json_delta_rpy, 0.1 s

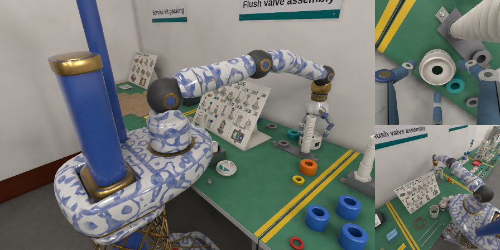R 680 -181 71, -1 0 -100, -22 97 1, 90, tips 0 -53 147, 46 26 146, -45 27 146. Base. Camera -270 -573 593, 51 73 -45, 79 -61 -8

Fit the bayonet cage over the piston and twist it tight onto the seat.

{"arm": {"position": {"x": 0.2, "y": 0.5, "z": -3.5}, "grip": 0.64}}
